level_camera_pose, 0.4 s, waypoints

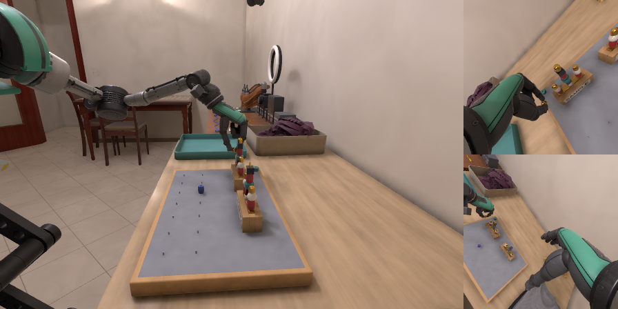R -19 -107 363, 0 100 0, 86 0 50, 96, tips 15 -12 123, 21 106 124, 4 106 125, -13 107 122, -28 104 102. L 9 208 692, 1 100 0, -100 1 10, 1, tips 15 -35 124, 16 -57 125, 6 -44 69, -10 -40 61, -21 -40 56. Camera 319, 0 32 95, 100 -1 0
R495473341500600500586500550096t500500500i500500500m500500500r500500500l500500500 L502552423501600500400501510001t500500500i500500500m500500500r500500500l500500500

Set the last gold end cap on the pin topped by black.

L504536409500600500400500510000t501492498i501507498m500500496r500499496l500499497
